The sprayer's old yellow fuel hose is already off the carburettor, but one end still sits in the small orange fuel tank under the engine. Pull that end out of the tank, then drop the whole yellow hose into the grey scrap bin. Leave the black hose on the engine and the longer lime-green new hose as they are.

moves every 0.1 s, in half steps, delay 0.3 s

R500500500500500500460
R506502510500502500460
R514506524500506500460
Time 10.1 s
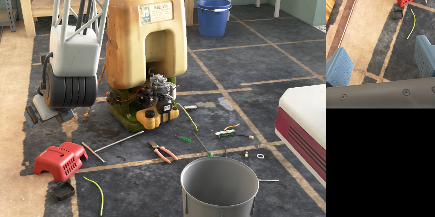C529 R433618459455565561575491565094e505437421

R528512546498508500500
R538516566498512500460
R548518582498516500463
R553520592498518500500
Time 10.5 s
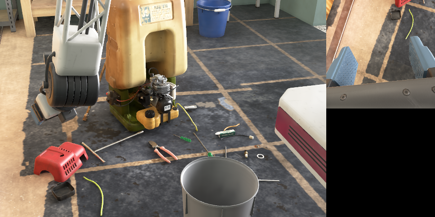C529 R435619462457566562577492563071e505437422

R555520596498518500500
R557522596500518500500
R557522594500518500500
R557522594500518500500
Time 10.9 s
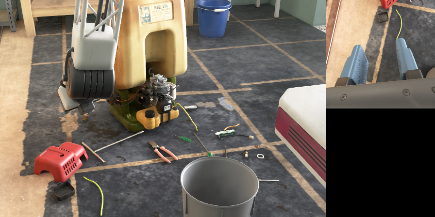C529 R445623480464567565584493554037e507439433

R557520596500518502500
R557520596500518502500
R555520596500518500500
R557520596500518500500
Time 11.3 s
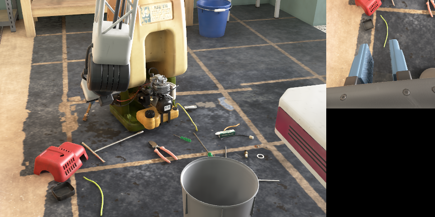C529 R457627500472567569590493543027e510443447

R559522594502516500500
R557520594502516498500
R555520596502516498500
R557520596502516498500
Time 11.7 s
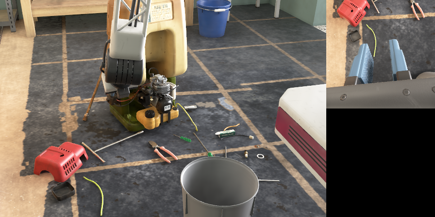C529 R469632521481567572595494531027e514447462

R557520594502516498500
R557520594502516496500
R557522594502516496500
R555522596500514494500
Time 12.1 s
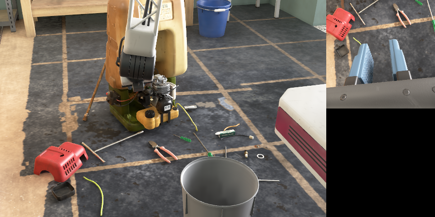C529 R481636541490566574598492519027e519452476

R557522594500512492500
R557522594500512492500
R555524592498512492500
R555528592496510492500
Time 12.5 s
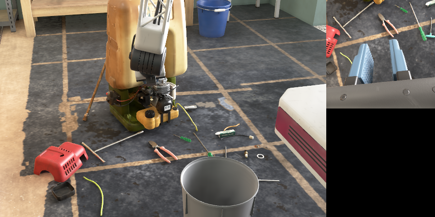C529 R493641562501566575599489509027e525457491

R553526594494508490500
R553530592492508488500
R549532592492506490500
R551536590490502492500
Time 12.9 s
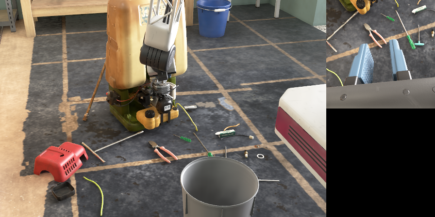C529 R505646582511567573599483501027e531464505

R549538592486498492500
R547540592484496494500
R543542590482492496500
R541546588482488500500
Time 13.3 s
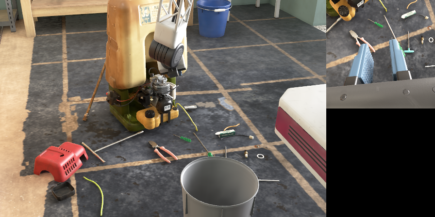C529 R516653601518571568597476500027e537471519

R537548590480482506500
R535552588480478510500
R530552584482474514500
R526554576482472518500
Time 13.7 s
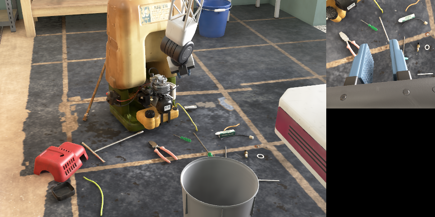C529 R525663620515580559596474510027e546479533

R520550568486474518500
R514544556490476518500
R510540548492478518500
R510540544494478516500
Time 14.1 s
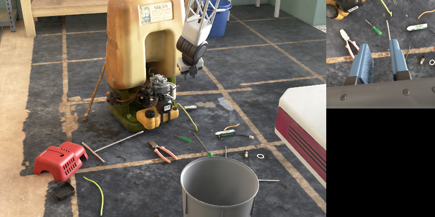C529 R531675638496588548594487531027e558491545

R508540542496478516500e554604464
R506542542500478518500e548604474
R504548548504476520500
R504560552510474520500
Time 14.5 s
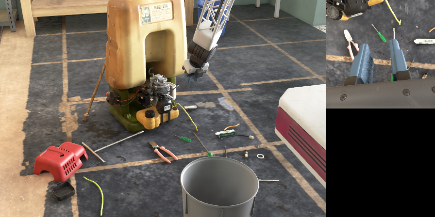C529 R533684648479589541589500546027e571508543

R502562550516476520500
R500558546520478520500e538642472
R496554540524480520500e528628480
R494550536526484518500e524620482
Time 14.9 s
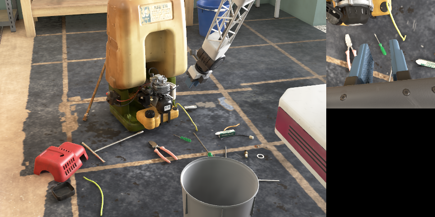C529 R534695659460583539579509561027e580533539

R494546530526486516500e518606484
R494538524524490514500e514586492
R496526514516494510500e508558494
R496512506e504528496
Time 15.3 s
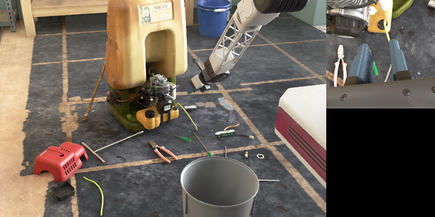C529 R534706668444570545568507573027e587560535

Re500508498
hold
hold
hold
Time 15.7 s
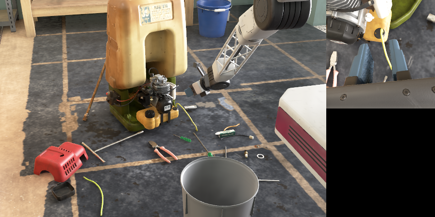C529 R533710671439562549565504576027e589572534

hold
R494512504e496504512
R486526508e488510526
R478542514500498502500e482520536
R472548520e478530542
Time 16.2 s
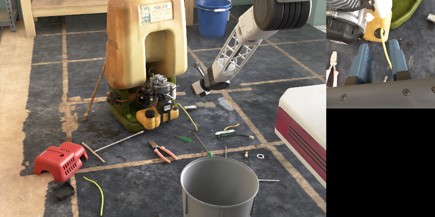C529 R533710671439562549565504576027e588573534

R470556518e476538538
R468554518e476542534
R472550516e480546522
R478540516e486548508
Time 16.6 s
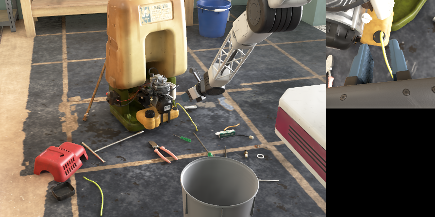C529 R528720674438562548564505577027e585577541

R484530512e492540502
R488522510502500500473e492528504
R492516506e494516504
R496510502
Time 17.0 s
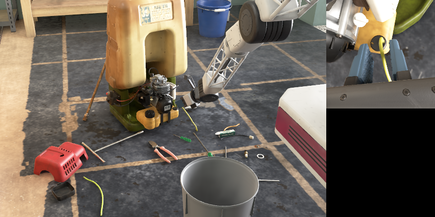C529 R523730677438562548564505577027e581587546

R498502502
hold
hold
hold
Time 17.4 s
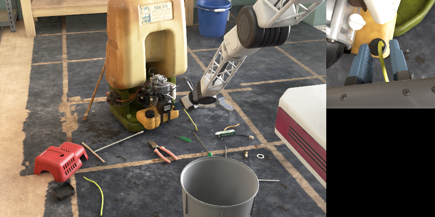C529 R521732678438561548564504577023e580591547

hold
hold
R500492500
R500484500
R500480500
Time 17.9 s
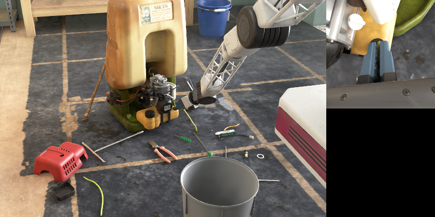C529 R521732679438562548564504577004e580591547

R500480500
R498476502
R500474502
R500472502
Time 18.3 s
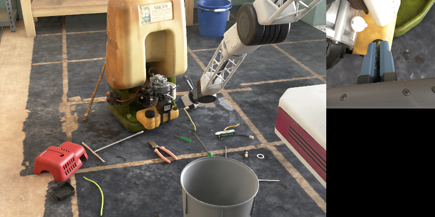C529 R521730678438562548564504577004e580588548

R502482498
R500492498
hold
R500502498
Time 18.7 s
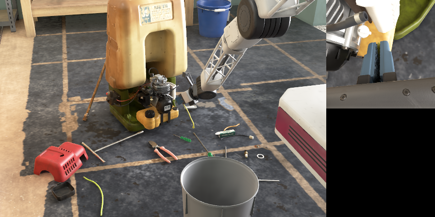C529 R521725679438561549564504577004e580583548

hold
hold
hold
R512490492
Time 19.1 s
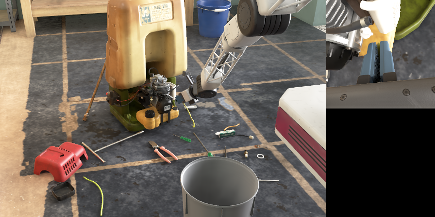C529 R521724679438561548564504577004e580582548

R524478480498498500500
R534464470e514426510
R540458462496498500500e518414508
R540454454496498500500
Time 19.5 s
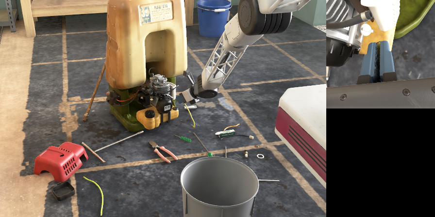C529 R523723677438562548564504577004e580581548

R534456446496496500500
R528456442
R522456436498494500500
R516456430498492500500
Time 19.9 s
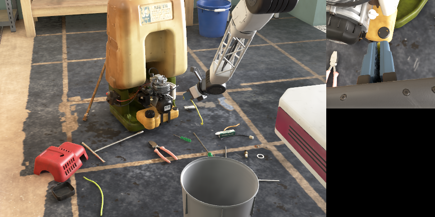C529 R531714668437562546563506578004e584564549

R512456422498492498500
R506458416498492498500
R499458410498492498500
R497458406498492498500
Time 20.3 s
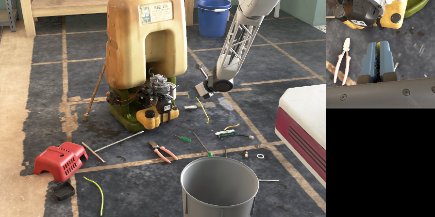C529 R535705654435563543560506580004e586548545

R495456404500492498500
R495456400500490498500
R495456398500490498500
R495454398500492498500
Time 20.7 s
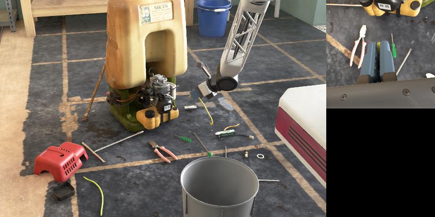C529 R536696635435565539556506583004e586531539

R497454398500492498500
R497454400498492498500
R497456398498494496500
R495456398500494496500
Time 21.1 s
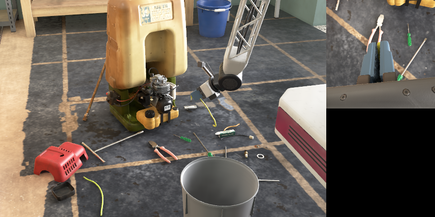C529 R535686613434565536551504586004e586516529

R495456398500492498500
R497456398498494498500
R497458396498494498500
R495462394498494498500e492438456
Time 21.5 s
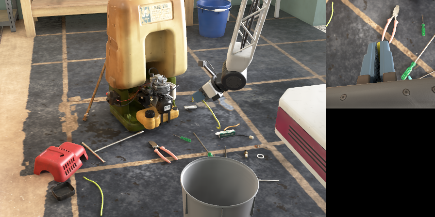C529 R535677592434567533547503588004e585501518

R497464394496494498500e490438462
R497464396496494498500
R495466394496494498500
R497472392494496498500e484448466
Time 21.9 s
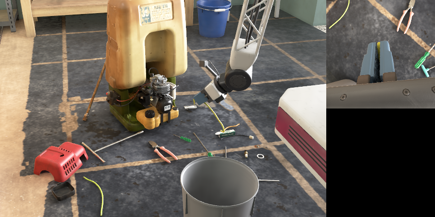C529 R534669570434569530544503590004e584488507

R497476392492496498500e480450480
R497480390492496498500e480458476
R497486390492496498500
R495494388490496500500
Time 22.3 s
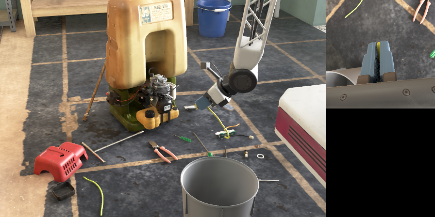C529 R534662547434571525541506591004e582476498

R497504388488498500500e468484490
R497518390488498500500e462500502
R497532394488498500500e464520494
R497552406488500500500e466544492
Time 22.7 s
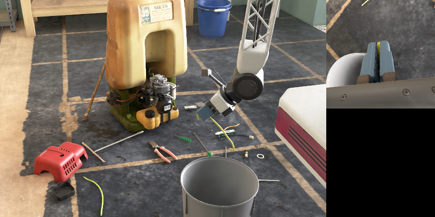C529 R533659524434573519539511591004e578469491

R500568418488502500500
R500578436490502500500
R500576454492502500500
R500560474494504500500e472560522
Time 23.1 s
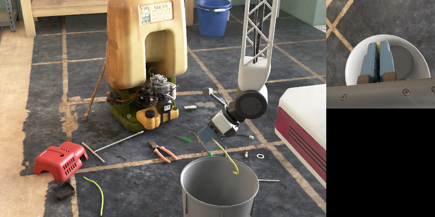C529 R533668503435574513539519590004e570473490

R502542484e472544532
R500522494e482524524
R500508498
hold
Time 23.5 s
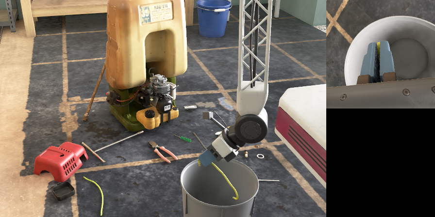C529 R533682494435575510541524588004e564487493

hold
R500500500500500500520
hold
hold
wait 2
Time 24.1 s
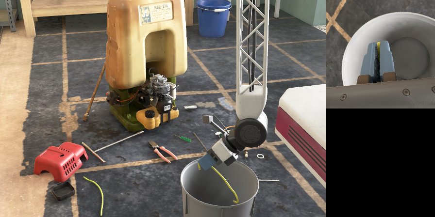C529 R533684493435575510541524588004e561490496

hold
R500498500500500500540
R504484500500500500540
R510466500500500500540
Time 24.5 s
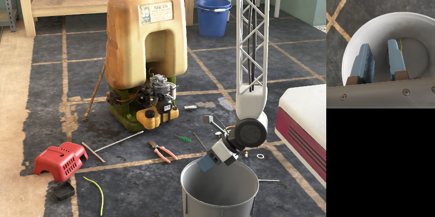C529 R533684493435575510541524588024e561490496

R516444498500500500540
R520426498498500500527
R522416498
R522418498500500500500
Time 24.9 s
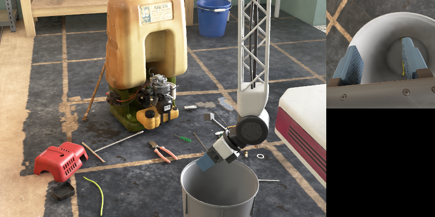C529 R534681493435575510541524588067e563487495

R518436496
R512456498
R508478498
R502492500
